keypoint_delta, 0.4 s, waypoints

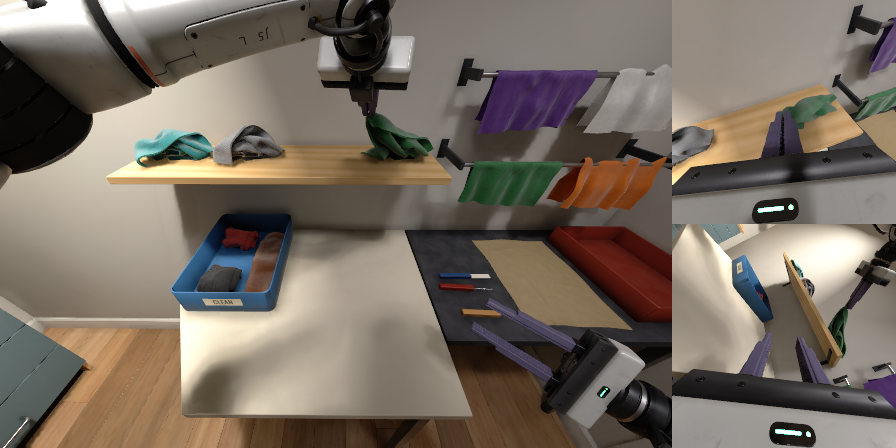R 277 391 221, -74 0 67, 34 -87 37, 45. L 69 94 513, 19 55 81, 97 0 -23, 3. Base. Head 0 38. Camera 576, 0 61 79, 100 0 0

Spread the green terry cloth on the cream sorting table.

R499499500501502500501502501 L468464468491505499499505496
